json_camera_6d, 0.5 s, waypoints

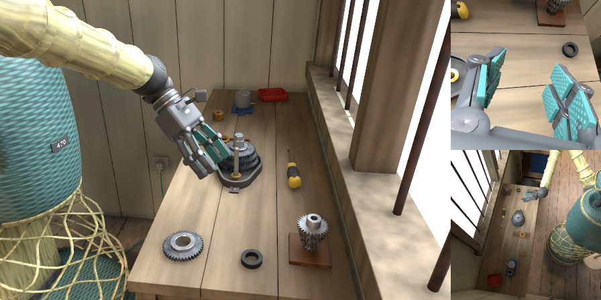R -28 23 765, 61 79 11, -43 44 -79, 60. Camera 521, 0 -87 -49
{"arm": {"position": [-0.028, 0.023, 0.765], "rotation": [0.668, -0.431, -0.607, -0.432, 0.440, -0.787], "gripper": 0.060}}

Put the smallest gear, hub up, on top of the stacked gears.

{"arm": {"position": [-0.077, 0.138, 0.684], "rotation": [0.481, -0.281, -0.830, -0.776, 0.304, -0.552], "gripper": 0.060}}
